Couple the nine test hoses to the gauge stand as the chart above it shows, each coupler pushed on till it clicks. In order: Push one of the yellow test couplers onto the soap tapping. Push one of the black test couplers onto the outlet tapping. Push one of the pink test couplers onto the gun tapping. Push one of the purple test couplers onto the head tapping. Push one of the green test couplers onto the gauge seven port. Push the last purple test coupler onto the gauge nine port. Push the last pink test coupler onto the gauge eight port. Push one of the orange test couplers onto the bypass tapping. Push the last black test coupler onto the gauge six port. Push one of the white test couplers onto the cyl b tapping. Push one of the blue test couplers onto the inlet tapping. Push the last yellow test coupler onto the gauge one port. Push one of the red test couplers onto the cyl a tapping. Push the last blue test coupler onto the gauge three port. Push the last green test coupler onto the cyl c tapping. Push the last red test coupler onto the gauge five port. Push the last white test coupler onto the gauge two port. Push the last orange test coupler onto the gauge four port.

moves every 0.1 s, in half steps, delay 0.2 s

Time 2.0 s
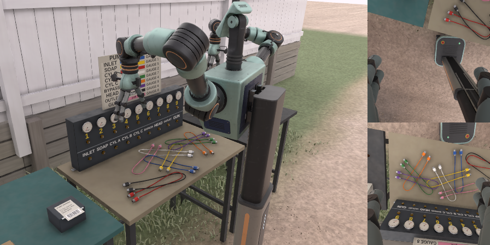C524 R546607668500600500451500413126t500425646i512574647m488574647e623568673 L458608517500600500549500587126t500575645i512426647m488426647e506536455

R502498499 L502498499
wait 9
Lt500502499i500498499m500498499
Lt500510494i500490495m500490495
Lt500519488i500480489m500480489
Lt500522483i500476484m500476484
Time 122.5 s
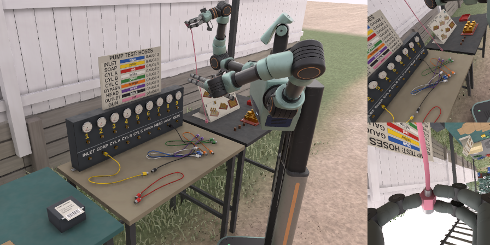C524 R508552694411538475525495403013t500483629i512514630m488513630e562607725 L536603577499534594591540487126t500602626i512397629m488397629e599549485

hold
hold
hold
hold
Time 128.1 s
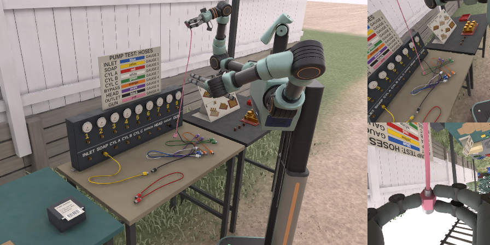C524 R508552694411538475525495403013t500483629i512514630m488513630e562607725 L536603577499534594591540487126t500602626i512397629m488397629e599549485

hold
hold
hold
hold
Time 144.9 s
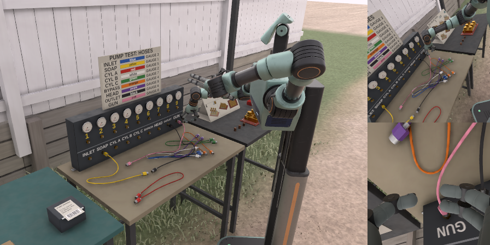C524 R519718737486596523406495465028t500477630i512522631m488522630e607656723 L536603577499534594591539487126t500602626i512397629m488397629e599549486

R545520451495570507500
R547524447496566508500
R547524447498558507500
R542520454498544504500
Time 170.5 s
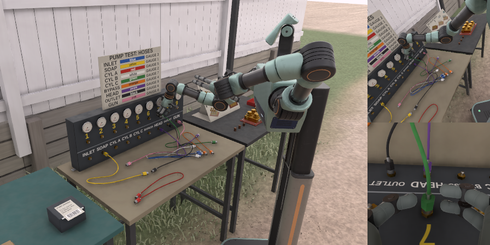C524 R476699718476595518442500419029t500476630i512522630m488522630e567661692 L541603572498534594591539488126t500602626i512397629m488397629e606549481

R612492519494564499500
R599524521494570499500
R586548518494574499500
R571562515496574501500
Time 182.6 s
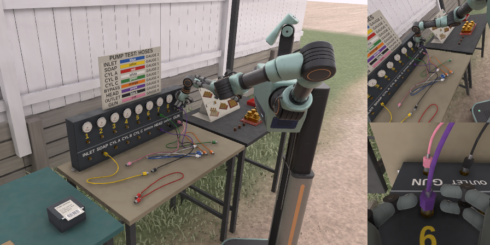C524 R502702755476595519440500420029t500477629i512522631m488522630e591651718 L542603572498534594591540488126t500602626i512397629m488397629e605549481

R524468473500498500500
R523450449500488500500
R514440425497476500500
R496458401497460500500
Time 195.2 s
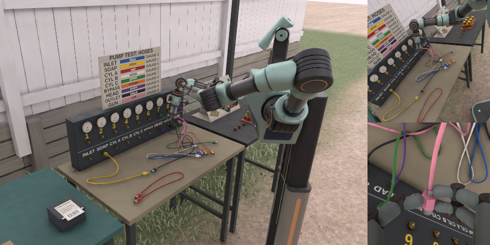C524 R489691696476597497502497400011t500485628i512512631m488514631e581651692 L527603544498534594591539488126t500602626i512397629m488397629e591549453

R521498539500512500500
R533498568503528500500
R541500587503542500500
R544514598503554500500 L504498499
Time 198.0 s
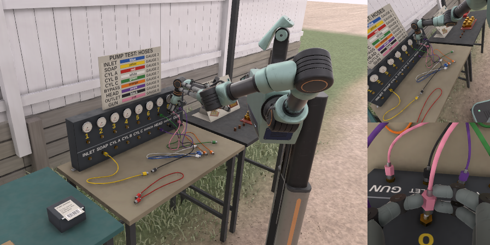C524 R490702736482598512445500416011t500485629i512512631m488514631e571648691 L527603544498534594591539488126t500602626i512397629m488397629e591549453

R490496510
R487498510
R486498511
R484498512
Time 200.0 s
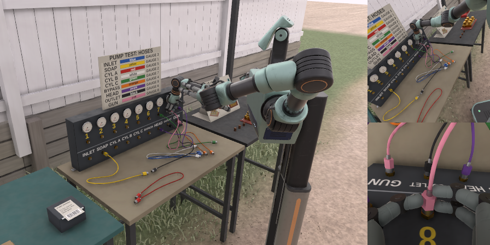C524 R488702738482598512445500416011t500485629i512512631m488513631e566647689 L527603544498534594591539488126t500602626i512397629m488397629e592549453

hold
hold
hold
R503496498
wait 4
Rt500513493i500489494m500488494
Rt500506497i500497497m500495496
Rt500496500i500506499m500504499
Rt500492501i500510500m500508499
Rt500491501i500510500m500509500
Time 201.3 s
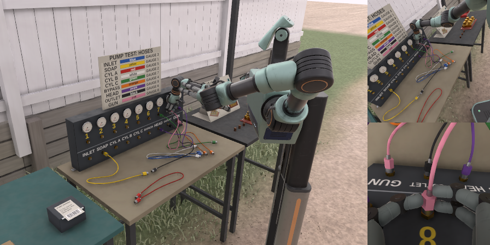C524 R488702738482598512445500416011t500485629i512512631m488513631e566646689 L528603544498534594591540488126t500602626i512397629m488397629e591549453

Ri500506501
Rt500498500i500502500m500502500
R502498499
Rt500501500
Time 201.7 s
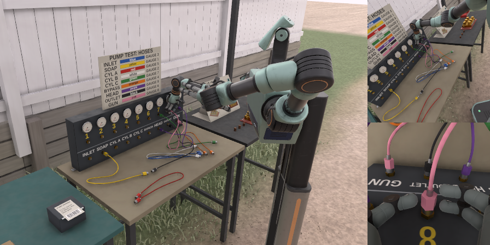C524 R488702738482598512445500416029t500476630i512522631m488522631e566646689 L528603544498534594591540488126t500602626i512397629m488397629e591549453

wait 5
R504496499
hold
hold
R503496498
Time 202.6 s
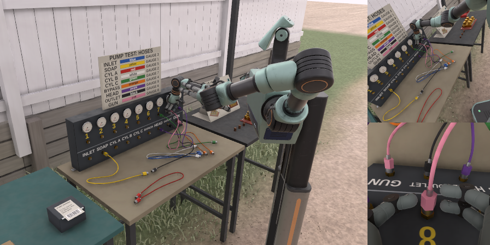C524 R488702738482598512445500416028t500477629i512522630m488522630e566646689 L528603544498534594591540488126t500602626i512397629m488397629e591549453

hold
R505496496
R514486489
R527474476498502501500
R541458465498514501500
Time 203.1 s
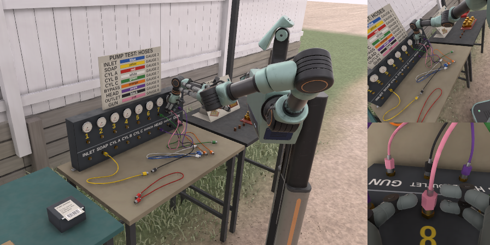C524 R488701738482598512445500416028t500477629i512522630m488522630e566646689 L528603544498534594591540488126t500602626i512397629m488397629e591549453

R548450454498528501500
R549456446499542498500
R545474444497550500500
R542490444498560501500
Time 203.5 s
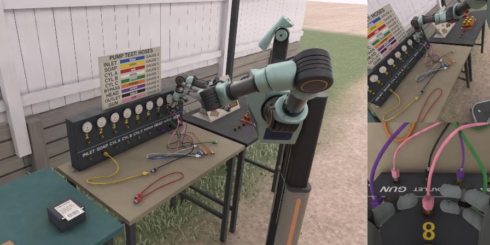C524 R495694732483598514437500423028t500477629i512522630m488522630e580644696 L528603544498534594591540488126t500602626i512397629m488397629e591549453

R539502449498564501500
R539510449498568501500
R537516453498570501500
R538522455498574501500
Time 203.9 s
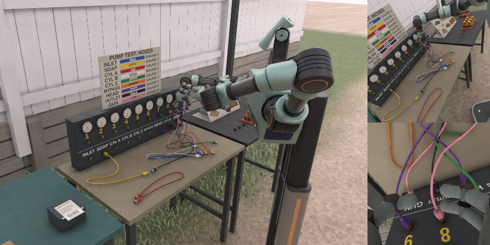C524 R504692720489597519411499455028t500477629i512522630m488522630e589639700 L528603544498534594591540488126t500602626i512397629m488397629e591549453

R535524457498574501500
R533524458500576500500
R530524461500574500500
R529522462500572500500
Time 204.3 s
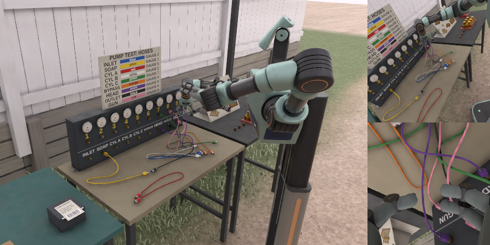C524 R511696711499598522400498506028t500477629i512522630m488522630e591643699 L528603544498534594591540488126t500602626i512397629m488397629e591549453

R531524462500574500500
R530522464503574500500
R530522464503572500500
R530524461500576500500
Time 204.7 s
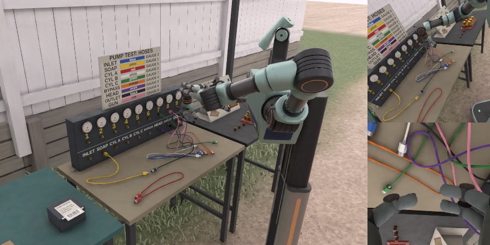C524 R518702702511598519418498557028t500477629i512522630m488522630e591651694 L527603544498534594591539488126t500602626i512397629m488397629e591549453

R531522462500574500500
R531524462502574499500
R530524464502572499500
R530524461502572499500
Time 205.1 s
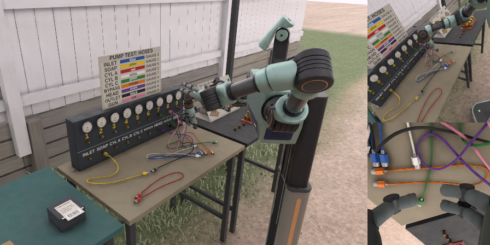C524 R524707694519597512459497591028t500477629i512522630m488522630e592655691 L528603544498534594591540488126t500602626i512397629m488397629e591549453

R532524460502574499500
R533524458502574499500
R535526457502574499500
R538530455500574500500
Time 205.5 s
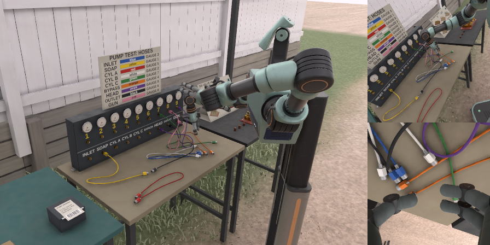C524 R531713685524597500518495598028t500477629i512522630m488522630e597656691 L528603544498534594591540488126t500602626i512397629m488397629e591549453

R538530452500572500500
R542532446500570497500
R543534445500564497500
R540532450499552498500
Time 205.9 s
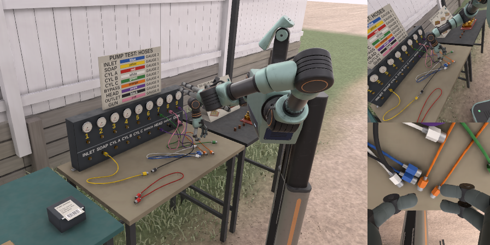C524 R538719676522597489561494579028t500477629i512522630m488522630e603653693 L528603544498534594591540488126t500602626i512397629m488397629e591549453

R530522461500534500500
R517512476500518500500
hold
hold
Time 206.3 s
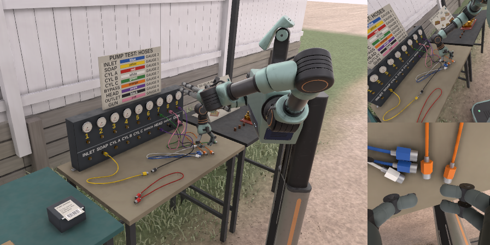C524 R545726665518597482586493551028t500477629i512522630m488522630e610652693 L528603544498534594591540488126t500602626i512397629m488397629e591549453

hold
hold
hold
R503498500
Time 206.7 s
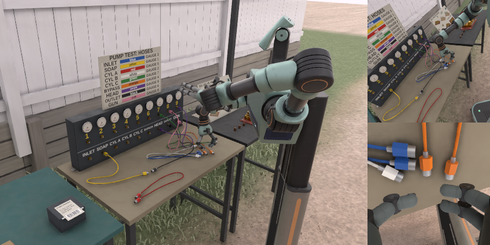C524 R546727664518597481587493548028t500477629i512522630m488522630e611653692 L527603544498534594591539488126t500602626i512397629m488397629e591549453

hold
R501500502
hold
hold
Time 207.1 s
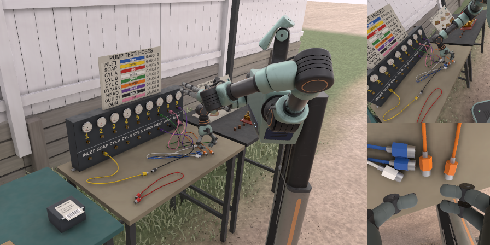C524 R546727664518597481587493548028t500477629i512522630m488522630e611652692 L528603544498534594591540488126t500602626i512397629m488397629e591549453

R507502492
R512510483
R519518472
R522524467501502502500
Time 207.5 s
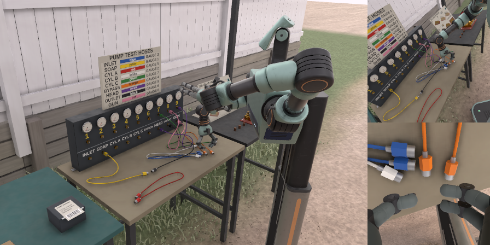C524 R546728664518597481587493548028t500477629i512522630m488522630e611653692 L528603544498534594591540488126t500602626i512397629m488397629e591549453

R521534468
R517542476
R503540498
R491532520
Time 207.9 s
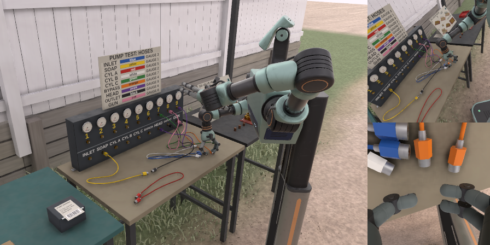C524 R550734657517597482588494547028t500477629i512522630m488522630e616660685 L528603544498534594591540488126t500602626i512397629m488397629e591549453

R480518539
R476506550
R474500551
R478502543
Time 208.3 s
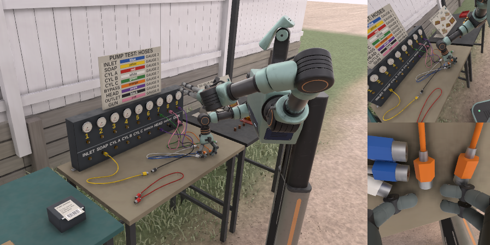C524 R548740662517597482588493547028t500477629i512522630m488522630e615665681 L528603544498534594591540488126t500602626i512397629m488397629e591549453

R485504530
R491504520
R496504511
hold
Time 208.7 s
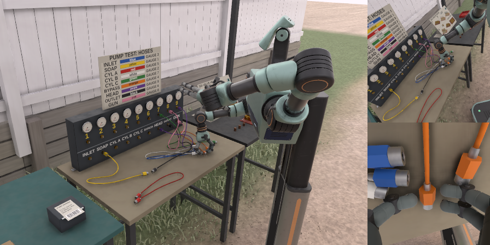C524 R543740670517597482588493547028t500477629i512522630m488522630e610663684 L528603544498534594591540488126t500602626i512397629m488397629e591549453

R503500500
Rt500504500i500496500m500496500
Rt500505500i500495500m500495500
hold
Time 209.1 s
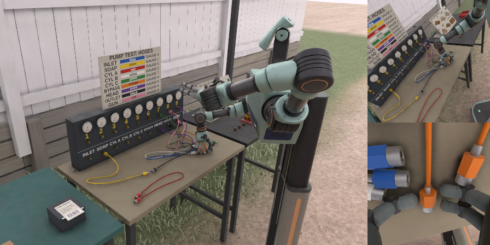C524 R543741671517597482588493547028t500477629i512522630m488522630e610663684 L528603544498534594591539488126t500602626i512397629m488397629e591549453

Rt500503500i500495500m500495500
Ri500495500m500495500
Rt500498500i500501500m500495500
Ri500501500m500495500
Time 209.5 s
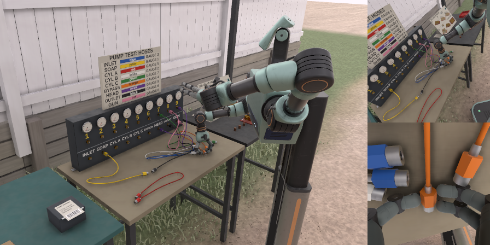C524 R543741671517597482588493547018t500482630i512517631m488516630e610663684 L528603544498534594591540488126t500602626i512397629m488397629e591549453

Rt500503498i500497499m500499499
Rt500509495i500492497m500496497
Rt500510496m500496497
Rt500509496i500492497m500494497
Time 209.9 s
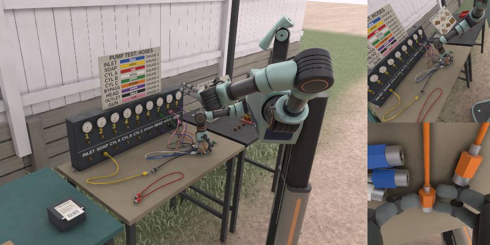C524 R543741671517597482588493547017t500481629i512516630m488513630e610663684 L528603544498534594591540488126t500602626i512397629m488397629e591549453

Rt500509495i500492496m500493496
Rt500510495i500490496m500492496
Rt500511495m500491496
hold
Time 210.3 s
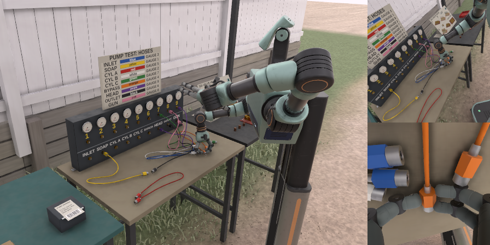C524 R543741671517597482588493547014t500483629i512515630m488513630e610663684 L528603544498534594591540488126t500602626i512397629m488397629e591549453

R503498500t500511494i500489495
R512496498t500512494m500490495
R522494498
R534496498t500512493i500489494
R540498496i500488494
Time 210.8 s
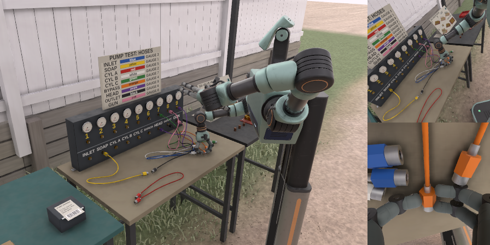C524 R544741671517597482588493547014t500483629i512515631m488513630e610662684 L528603544498534594591540488126t500602626i512397629m488397629e591549453

R536500497t500513493m500490494
R524502499m500489494
R513500497t500513492
R504500499t500514492
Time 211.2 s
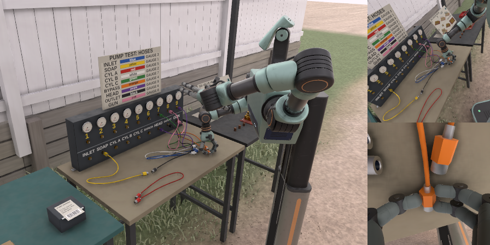C524 R551740671517597482588493547014t500483629i512515630m488513630e615656689 L528603544498534594591540488126t500602626i512397629m488397629e591549453

R503500500i500487493
hold
Rt500511494i500490495m500491495
Rt500504498i500496498m500497498
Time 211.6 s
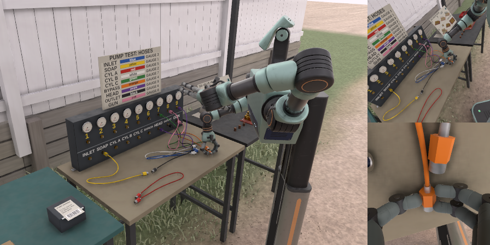C524 R552741671517597482588494547013t500483629i512515630m488512630e616655689 L528603544498534594591540488126t500602626i512397629m488397629e591549453

Rt500499500i500501500m500501500
Rt500498500i500502500m500502500
Rt500497500i500503500m500504500
Rt500496500i500504500m500504500
Rt500494500i500505500m500507500
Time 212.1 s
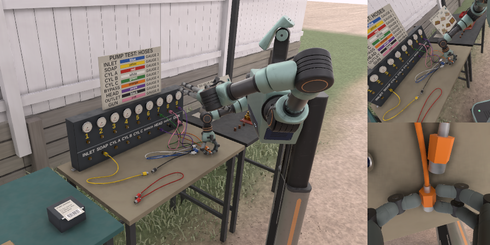C524 R552741671517597482588494547017t500482629i512517631m488514630e616655689 L528603544498534594591540488126t500602626i512397629m488397629e591549453

Rt500497500
Ri500503500
Ri500501500
hold
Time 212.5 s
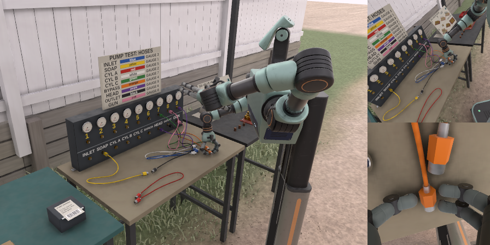C524 R552741671517597482588493547027t500477629i512521631m488520630e616655689 L528603544498534594591540488126t500602626i512397629m488397629e591549453

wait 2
R501496502500496500500
R501496504502494499500
R499498506502494499500
R501502504500494500500
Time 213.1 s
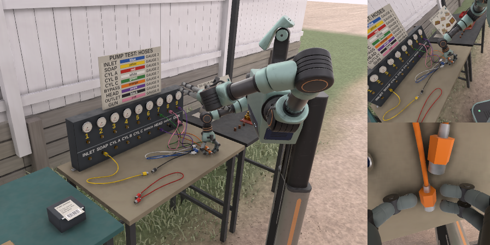C524 R552741671518597482587493549028t500477629i512522631m488521630e616655689 L528603544498534594591540488126t500602626i512397629m488397629e591549453

hold
hold
hold
Rt500506500i500495500m500495500
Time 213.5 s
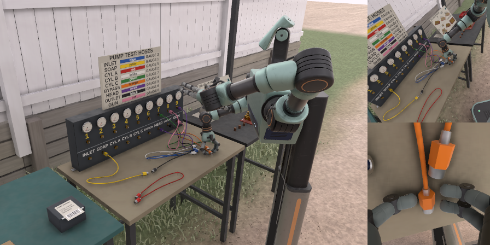C524 R552741672519597483585493551028t500477629i512522630m488521630e615656689 L528603544498534594591540488126t500602626i512397629m488397629e591549453

hold
Ri500495500m500495500
Rt500503500i500495500m500495500
Rt500497500i500495500m500495500
Rt500500499i500498499m500499499
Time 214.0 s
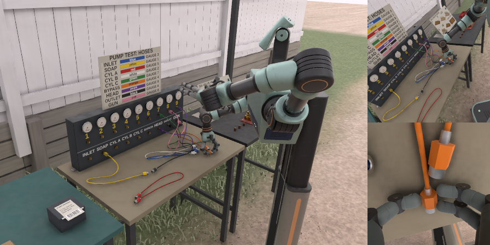C524 R552741672519597483585493551018t500482629i512517630m488517630e615656689 L528603544498534594591540488126t500602626i512397629m488397629e591549453

Rt500507496i500495497m500495497
Rt500514492i500492495m500492495
Rt500514492i500491495m500491495
Rt500514493i500489495m500489495
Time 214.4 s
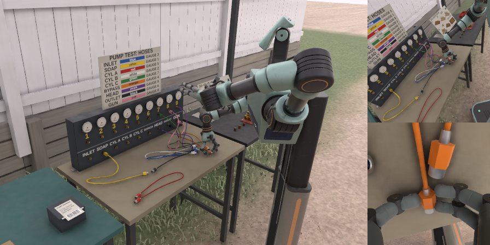C524 R552741672519597483585493551015t500482629i512515630m488514630e615656689 L528603544498534594591540488126t500602626i512397629m488397629e591549453

Ri500488495m500488495
hold
Ri500488494m500488494
R500488500
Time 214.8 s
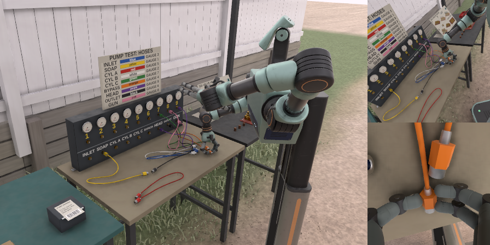C524 R552741672519597483585493551014t500484628i512515630m488514630e615656689 L528603544498534594591540488126t500602626i512397629m488397629e591549453

R498468501
R492448503500486500500
R485438507500464500500
R476438511498446501500
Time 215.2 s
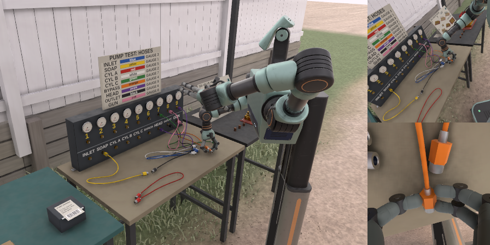C524 R552737672519597483585493552014t500484629i512515630m488514630e615653691 L528603544498534594591540488126t500602626i512397629m488397629e591549453

R467450513498436501500
R466464515500434500500
R467470513499430498500
R468472515499430498500
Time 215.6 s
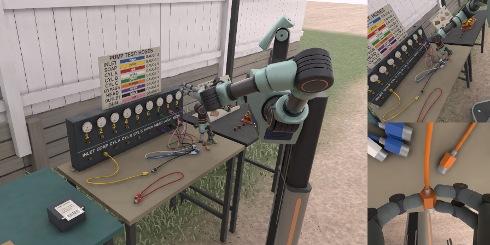C524 R546725675523597491558494581014t500484629i512515630m488514630e609650695 L528603544498534594591540488126t500602626i512397629m488397629e591549453

R470476514498430501500
R470476514498430501500
R469476512499430498500
R469478512499432498500
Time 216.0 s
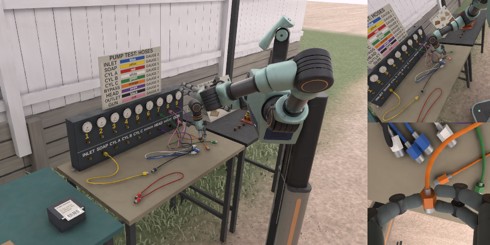C524 R539720679525597503510495599014t500484629i512515630m488514630e603658689 L528603544498534594591540488126t500602626i512397629m488397629e591549453

R470476514500430500500
R468474515500430500500
R466472515500428500500
R464472516500432497500
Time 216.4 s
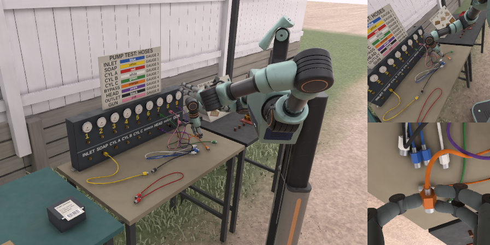C524 R531715682522597514460496592014t500484629i512515630m488514630e598663685 L527603544498534594591540488126t500602626i512397629m488397629e591549453

R462472517502436499500
R464474516500448500500
R470476514500462500500
R479482509500478500500
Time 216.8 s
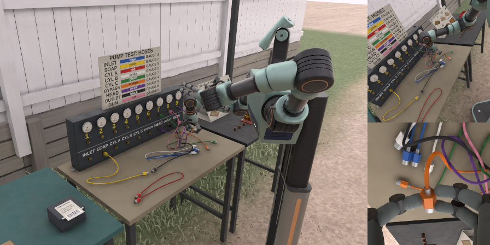C524 R523710686514596523422496563014t500484629i512515630m488514630e594665683 L528603544498534594591540488126t500602626i512397629m488397629e591549453

R492492503
hold
hold
hold
